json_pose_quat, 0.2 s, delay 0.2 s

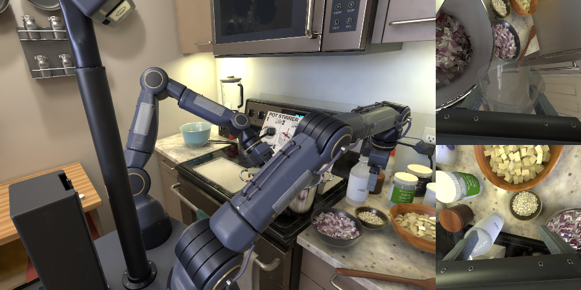R 675 -311 173, 19 7 -98, -96 -17 -20, 110. L 420 -111 188, 7 -70 -71, -42 -67 62, 74. Base. Camera -145 -499 585, 59 71 -37, 75 -65 -5
{"right": {"position": [0.675, -0.311, 0.173], "rotation": [0.090, -0.764, 0.636, -0.052], "gripper": 0.110}, "left": {"position": [0.420, -0.111, 0.188], "rotation": [0.365, 0.906, -0.184, 0.114], "gripper": 0.074}, "base": [0.000, 0.000, 0.000]}

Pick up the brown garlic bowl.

{"right": {"position": [0.658, -0.323, 0.122], "rotation": [-0.058, -0.850, 0.503, -0.145]}, "left": {"position": [0.431, -0.071, 0.208], "rotation": [0.320, 0.867, -0.260, 0.280], "gripper": 0.065}}
